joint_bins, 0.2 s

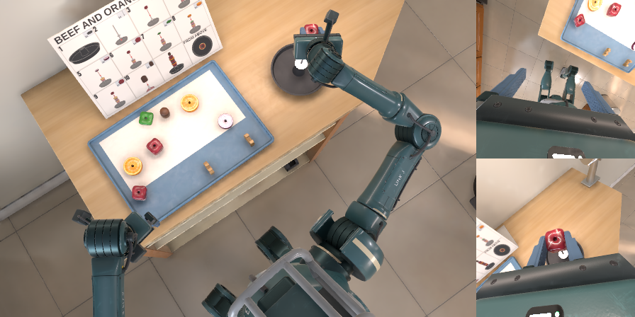R joints 138 78 -108 100 -119 93 57, 470 -548 1091, 52 -53 -66, -71 -70 0, 34. L joints 156 20 -125 78 -32 101 -135, 399 120 1166, 0 0 -100, 0 -100 0, 110. Torso joints 261. Base. Camera 210 3 2153, 15 -17 -97, -73 -69 0

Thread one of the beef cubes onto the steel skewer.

120 135 126 136 124 122 134 69 128 128 128 128 128 128 128 255 128 128 128 128
